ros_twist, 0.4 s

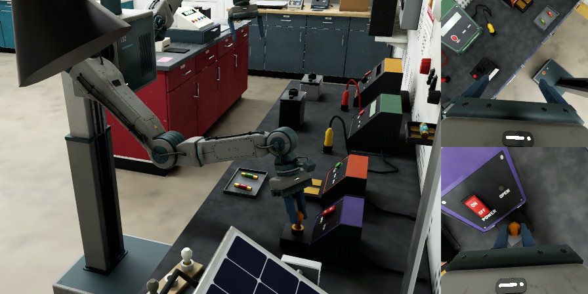R 807 -371 942, 31 -22 -93, -54 -84 2, 26. L 442 388 1263, 32 -30 -90, -79 -61 -8, 110. Camera 940 -1378 1611, -30 86 -42, 94 33 0

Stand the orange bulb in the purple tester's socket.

right_twist: {linear: {x: 0.000, y: 0.001, z: -0.021}, angular: {x: 0.00, y: 0.00, z: 0.00}}
right_gripper: {position: 0.021}
left_twist: {linear: {x: 0.000, y: 0.000, z: 0.000}, angular: {x: 0.00, y: 0.00, z: 0.00}}
left_gripper: {position: 0.110}
